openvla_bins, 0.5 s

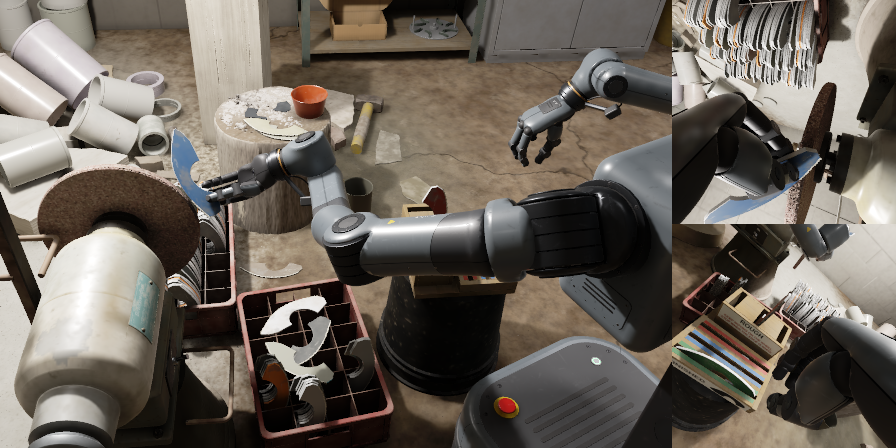R 417 -141 1362, -2 75 66, -99 5 -9, 15, tips 17 31 123, 25 63 124, 6 62 124, -13 40 66. L -246 -51 1273, -87 31 -37, 35 -13 -93, 0, tips 17 -37 123, 24 -52 124, 6 -53 124, -13 -48 121. Base. Camera 1302, 2 -76 -65

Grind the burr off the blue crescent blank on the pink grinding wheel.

128 128 128 128 128 128 39 128 128 128 128 128 128 128 128 128 128 128 128 123 122 130 117 130 162 0 128 128 128 128 128 128 128 128 128 128 128 128 128 128 128
